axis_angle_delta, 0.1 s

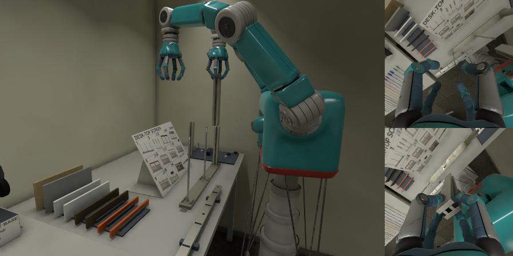R 334 -19 525, 0 0 -100, -99 11 0, 23, tips 0 -18 122, 17 0 122, 0 19 122, -16 0 122. L 496 150 512, 0 0 -100, 0 -100 0, 50, tips 0 31 123, 32 0 123, 0 -32 123, -32 0 123. Base. Camera 203 942 477, 24 -95 -19, -97 -25 3

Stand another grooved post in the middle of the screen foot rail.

right position: 1.1 0.0 -0.4; rotation: 0.93 0.29 0.20 0.1; gripper: 0.9; thumb: 0.0 1.0 -0.5; index: -0.7 -0.2 -0.3; middle: 0.1 -1.1 -0.5; ring: 0.6 -0.2 -0.3
left position: 0.0 -0.1 0.0; gripper: 5.0; thumb: 0.0 0.0 0.0; index: 0.0 0.0 0.1; middle: 0.0 0.0 0.1; ring: 0.0 0.0 0.1
base: 0.0 0.0 0.0
